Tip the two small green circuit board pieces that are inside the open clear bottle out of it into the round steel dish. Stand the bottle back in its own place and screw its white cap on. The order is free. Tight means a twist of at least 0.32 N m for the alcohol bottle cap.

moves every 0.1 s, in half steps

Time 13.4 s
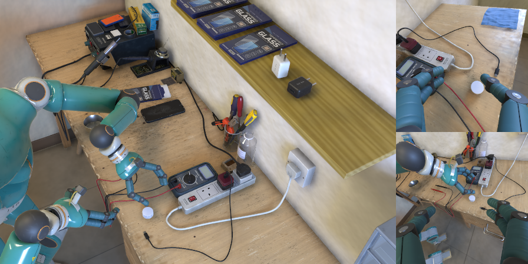C546 R447746411539562568582511443094t500442645i512553646m488553646e388756324 L478775446567568470445517418069t500544646i512458647m488458647e447763533

R574500480477484502500t500506500i500487500m500487500 L527486532498462490500e515466494
R566502483475482503500t500508500i500488500m500488500 L530486533498462490500e518452497
R553502488475484503500t500508500i500488500m500488500 L532486533498462490500e518448497
R539502491477484502500t500509500i500489500m500489500 L533488535498462490500e517450494
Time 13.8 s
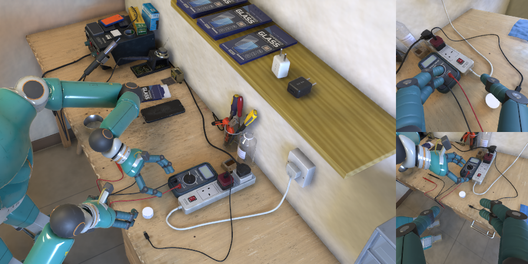C546 R460746408528574561588504453072t500450646i512539647m488539647e399749330 L485772453577562489472519406069t500544646i512458647m488457647e451754532

R528502496477484502500t500509500i500495500m500495500 L534486534498462490500e516450492
R518504497475484503500t500509500i500496500m500496500 L536486533498464490500e514456491
R508502499475484503500t500509500i500498500m500498500 L539486534498464490500e512454487
R504502500477484502500t500503500i500497500m500497500 L539490534498462490500e512454487
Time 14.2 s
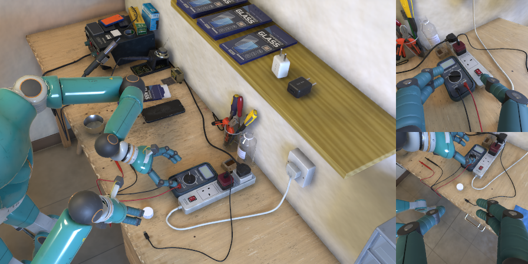C546 R463747407519584550594500465056t500461646i512534647m488534647e407742336 L493769461582556511500518402069t500544646i512458647m488457647e454744530

R500504500477482502500t500514498i500487498m500487498 L543490533498462488500e511454479
R497504499475482503500t500502500i500499500m500499500e519464516 L547488533498462488500e508458482
R496504500475484503500t500515497i500491498m500491498e512454510 L549490533498464488500e507460480
R491502499477484502500t500498501i500506501m500506501e507452508 L549490533498464488500e508462477
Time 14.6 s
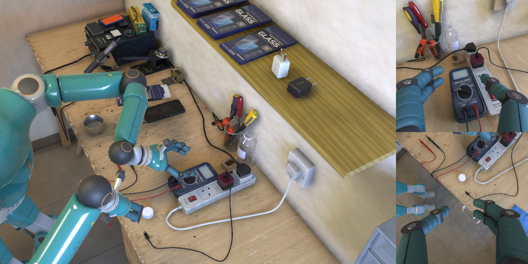C546 R462749407511592536597497478040t500470644i512527646m488527646e411734339 L504766469581549533529515406069t500544646i512458647m488457647e456734526

R490504497477482502500e507454508 L552492534498464488500e506464476
R490504497475482503500e507454512 L556492534498464488500e507466469
R492504497476482505500e508454514 L560494535498464488500e506468466
R496504495478484504500i500501500m500501500e508456514 L565494535496464489500e505470462
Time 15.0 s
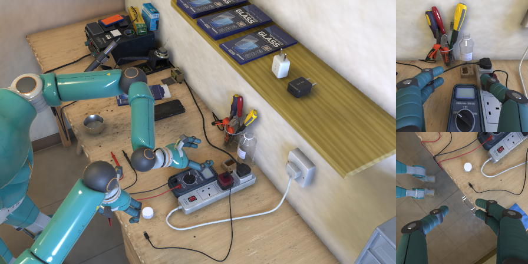C546 R460749405505598521600497492050t500466646i512533647m488533647e413724342 L516765477573542554555510417069t500544646i512458647m488457647e457727519

R498504494477484502500e506458517 L571496535495464487500e505468451
R498504494477482502500e508460521 L579500534497466486500e505478440
R502504495480484503500e505462519 L587510525498472488500e503496430
R503504497482488503500e505464519 L587522516496480491500
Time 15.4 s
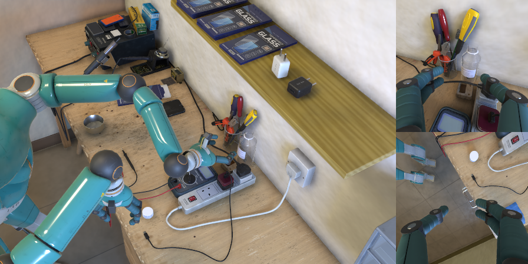C546 R460750404501600505600499505050t500466646i512533647m488533647e414716345 L534765483562538569574502433069t500544646i512458647m488457647e458723506

R503502497487490501500 L569522506498490494500
R501502497492494501500e501484508 L543522501
L522512496
hold
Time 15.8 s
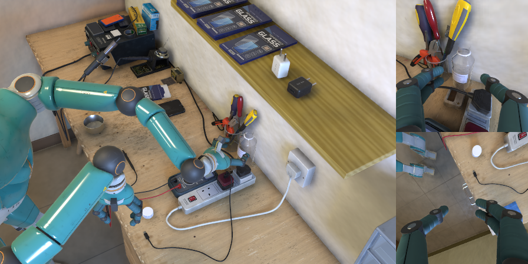C546 R460751403500600500600500508050t500466646i512533647m488533647e414711348 L542768484560537571576500435069t500544646i512458647m488457647e458728497

hold
L500502500
hold
hold
L509508507
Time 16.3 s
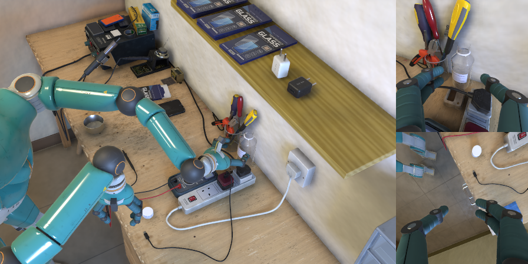C546 R460751403500600500600500508050t500466646i512533647m488533647e414712348 L542769484561537570576500435069t500544646i512458647m488457647e458729497

L519514516
L527520526
L533524535
L532524539
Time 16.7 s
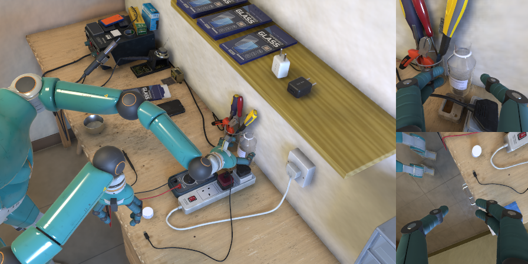C546 R460751403500600500600500508050t500466646i512533647m488533647e414712348 L549773490560537570576500435069t500544646i512458647m488457647e458732496

L531520535
L524516529
L519512521
L511506513
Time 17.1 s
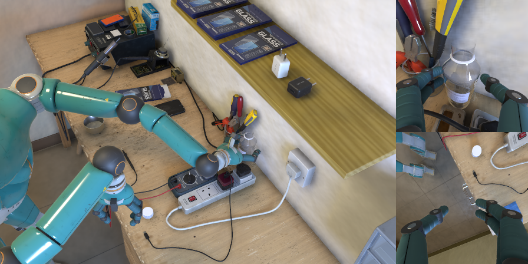C546 R460751403500600500600500508050t500466646i512533647m488533647e414712348 L554777496560537570576501435069t500544646i512458647m488457647e458736495

hold
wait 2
Lt500495500i500505500m500505500
hold
Lt500495500i500505500m500505500
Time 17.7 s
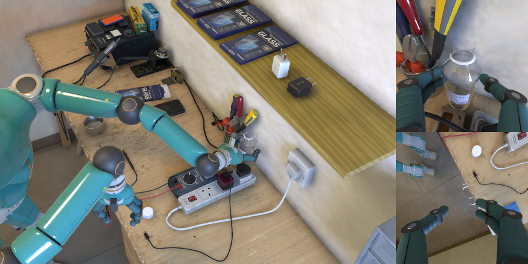C546 R460751403500600500600500508050t500466646i512533647m488533647e414712348 L554777496561537570576500435063t500541646i512461647m488460647e458736495

Lt500495500i500505500m500505500
Lt500495500i500505500m500505500
Lt500500499i500505500m500500499
Lt500499500i500501500m500501500
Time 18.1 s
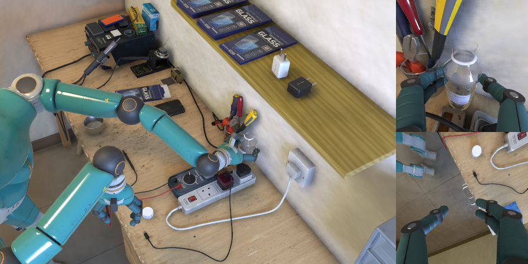C546 R460751403500600500600500508050t500466646i512533647m488533647e414712348 L554777496561537570576500435058t500539646i512465647m488462647e458736495

Lt500492499i500505499m500506499
Lt500484497i500509498m500511498
Lt500480496i500513497m500514498
Lt500482496m500514498
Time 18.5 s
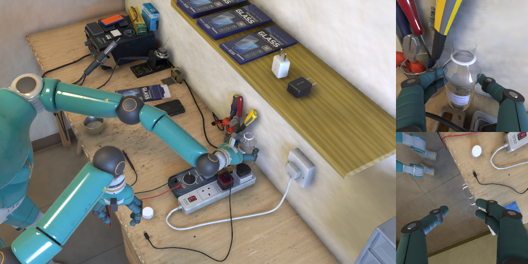C546 R460751403500600500600500508050t500466646i512533647m488533647e414712348 L554777496561537570576500435053t500535645i512466646m488464646e458736495

Lt500482496i500515497m500516498
hold
hold
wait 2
L499492498
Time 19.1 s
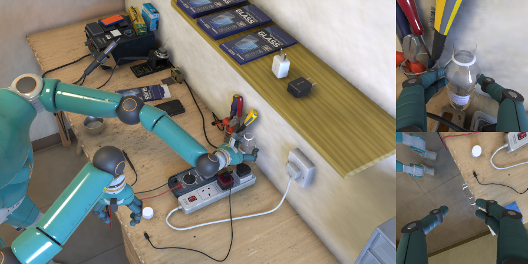C546 R460751403500600500600500508050t500466646i512533647m488533647e414712348 L554777496561537570576500435050t500534645i512469646m488466646e458736495

L502480495
L502464489
L497450482
L487436477
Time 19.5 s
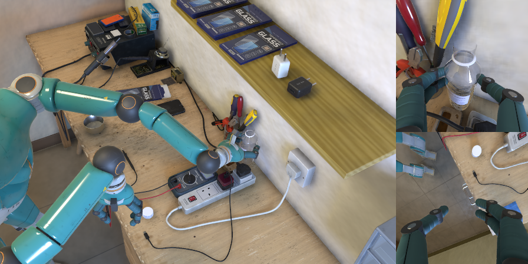C546 R460751403500600500600500508050t500466646i512533647m488533647e414712348 L554769493561537570576500435049t500534645i512469646m488466646e458733494

L474432478
L460438479500504500500
L443452481500510500500
L432464483500514500500
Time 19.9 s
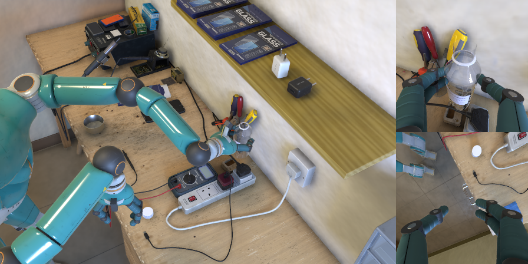C546 R460751403500600500600500508050t500466646i512533647m488533647e414712348 L547758489562537569574500433049t500534645i512469646m488466646e458721503

L421474490497518499500
L415480496494522500500
L425490512489526500500
L441502529482528498500
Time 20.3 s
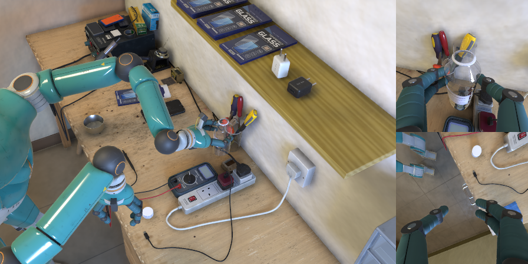C546 R460751403500600500600500508050t500466646i512533647m488533647e414712348 L529752488574539555560496420049t500534645i512469646m488466646e454713523

L454510541478528498500
L458512548477528500500
L460512547478530500500
R500500500500498500500 L459512544480532499500
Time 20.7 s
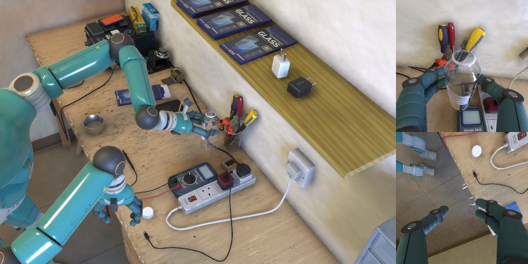C546 R460751403500600500600500508050t500466646i512533647m488533647e414712347 L519754497584546530542482411049t500534645i512469646m488466646e443712548

R500500500500478500500e496482501 L456512541482534498500
R500500500499450498500 L453510539487534499500
R500498500499426498500e497494499 L452508536491534499500
R500502500498408501500 L450508532493536498500
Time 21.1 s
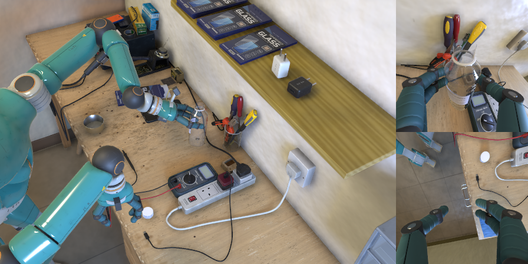C546 R460751403500600500591500541050t500466646i512533647m488533647e414710347 L509757505588547503518472406049t500534645i512469646m488466646e424712568

R500500500498402501500e499490503 L451506528497538499500
R500502500500400500500e495490498 L449506524501538497500
R499498498499398498500 L448506522501538497500
R499500498499398498500 L448506520502538499500
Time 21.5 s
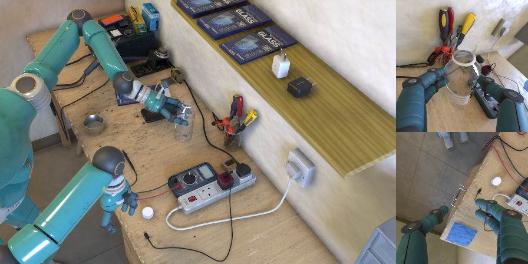C546 R460751403501600500540500592050t500466646i512533647m488533647e413709347 L498758510586545478490472405049t500534645i512469646m488466646e402711579

R500500500500398500500e502508499 L446506521498538501500
R501502502498400501500e498494501 L443506520494538502500
R501500502497410499500e496486501 L448504516493532503500
R500500500500424500500 L455502511491526504500
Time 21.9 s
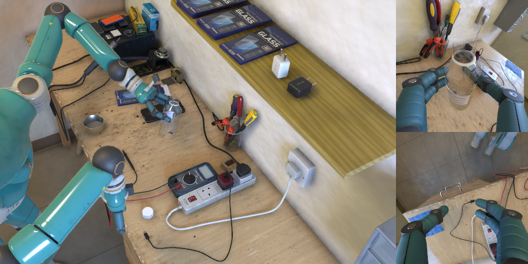C546 R460751403501600500469500595050t500466646i512533647m488533647e413709347 L486759514577545455466469411049t500534645i512469646m488466646e384706582

R499500498500432500500 L461504509491524504500
R502500499500428500500 L459504509489524504500e485436472
R500500500500420500500 L452504510486524508500e495432465
R500500500499412498500e499502498 L448506509481524512500
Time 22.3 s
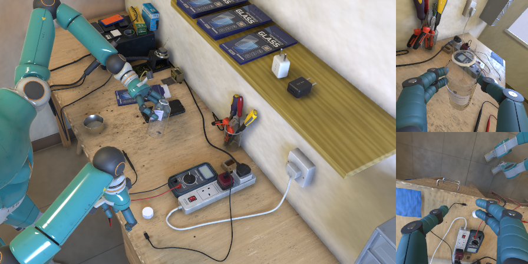C546 R460751403500600501424499564050t500466646i512533647m488533647e414711347 L476760516566543439453460421049t500534645i512469646m488466646e380694576

R500500500497404499500e496488500 L443510507478526515500
R500500500497400499500e496488500 L443510507477524517500
R500500500500400500500 L443508507475522518500
R500500500500404500500 L444508504475522518500
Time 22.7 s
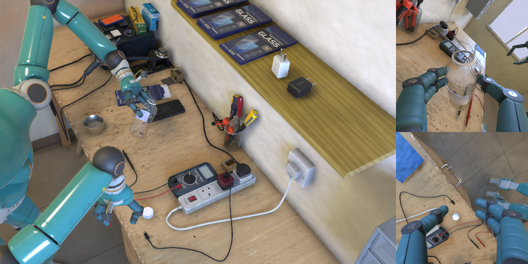C546 R460751403500600500400500506050t500466646i512533647m488533647e413710347 L465762517551539423447444436049t500534645i512469646m488466646e380689573

R500500500500416500500e502508499 L444510504476522520500
R502502506500436500500 L442510505474520521500
R505510513500466500500 L440510506473518519500
R509524529 L434512506476518520500
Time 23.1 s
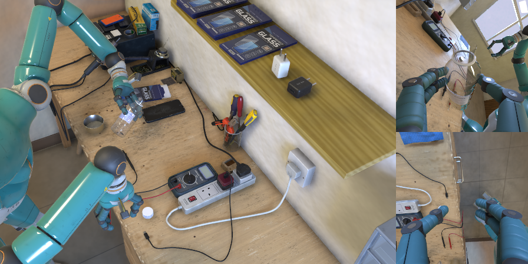C546 R460751404500600501412500453050t500466646i512533647m488533647e415712348 L452764518533529410449426457049t500534645i512469646m488466646e384690573

R517538551 L419514507477514524500
R525550570 L407516510478506526500
R527558577 L399518511482500526500e492492495
R526560580e534522566 L395520510488494526500e494484490
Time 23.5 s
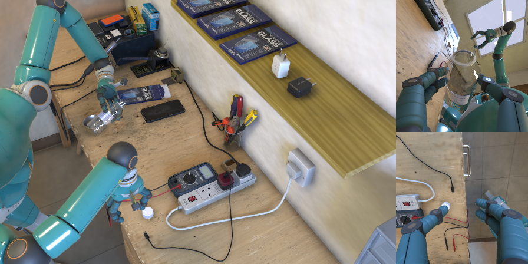C546 R465762418499600501413500452050t500466646i512533647m488533647e422717359 L431767521523518404464410475049t500534645i512469646m488466646e385689573

R526562580e529522570 L394518509492488524500i500511498m500513497e514476480
R527564575 L397518510499484524500e527476477
R523572566 L401518510502480523500e535484480
R519566550 L413516508505482519500e530496489
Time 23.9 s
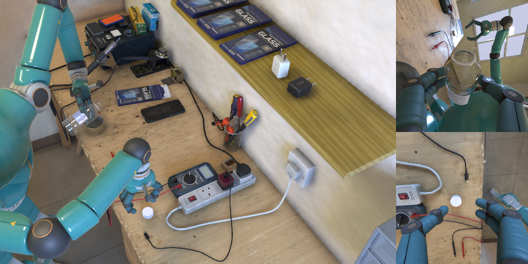C546 R470774432499600500412500452050t500466646i512533647m488533647e428723373 L411770523530519406481405475049t500534645i512469646m488466646e389684568

R511550530 L438512505505486513500e523504498
R506528515 L463508504503492507500e517506500
R502514506 L484504502
hold
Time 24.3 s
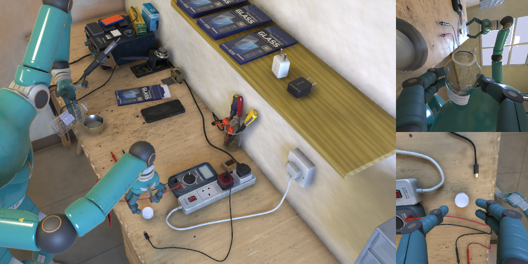C546 R472784438499600501413500452050t500466646i512533647m488533647e429727378 L399773524537524410492405471049t500534645i512469646m488466646e393685568

R500498500
hold
hold
L499502498498500505500
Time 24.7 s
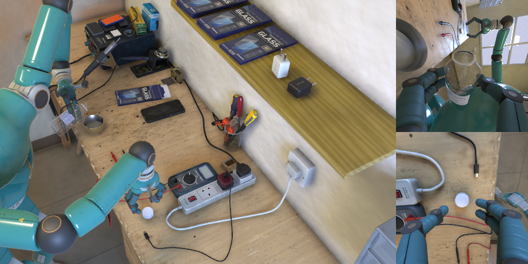C546 R472784439500600501413500452050t500466646i512533647m488533647e429727378 L399772524536524410493404471049t500534645i512469646m488466646e393685568

L501504497495498510500
L501506497492494518500
L500508496490492525500
L500508496488492530500
